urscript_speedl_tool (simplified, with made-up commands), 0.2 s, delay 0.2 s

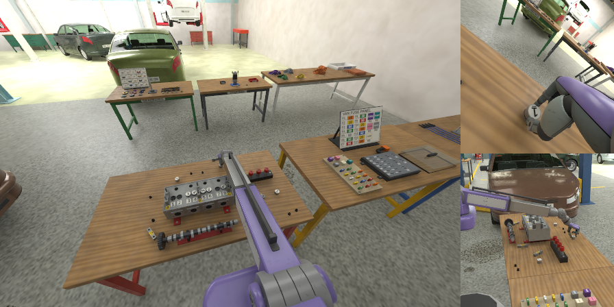R -75 876 853, -5 100 -1, -25 0 97, 8, tips 15 27 122, 15 66 123, 7 34 81, -8 30 73, -17 31 65. Base. Camera 905, 0 67 75, 100 0 0

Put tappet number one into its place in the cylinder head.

speedl(in_tool([0.086, -0.068, -0.129, 0.00, 0.00, 0.00]), a=5)
rq_move(255)
set_thumb([0.000, 0.000, 0.000])
set_index([0.000, 0.000, 0.000])
set_middle([0.000, -0.004, -0.012])
set_ring([0.000, -0.003, -0.011])
set_little([0.001, 0.000, -0.007])
set_base([0.000, 0.000, 0.00])
